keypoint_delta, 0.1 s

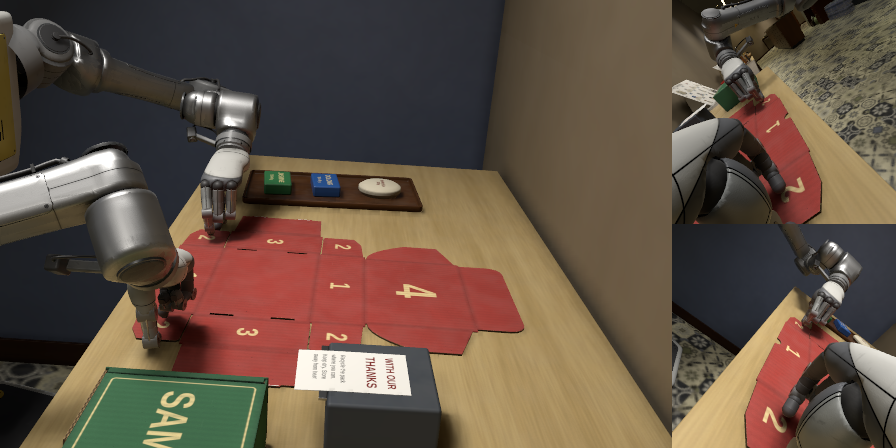R -200 463 837, 1 98 20, 5 -20 98, 22, tips 15 21 123, 18 73 124, 7 47 80, -11 44 71. L -185 465 1184, -1 98 -20, 4 20 98, 17, tips 16 -27 123, 18 -73 124, 7 -47 80, -11 -43 72. Base. Camera 473, 2 35 94, 100 -6 0

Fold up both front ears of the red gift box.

R480504520502496517504501488t501507501i500500499m500500500r500500500 L511501515498499494494500503t501498500i500500500m500500500r500501500 B500500500
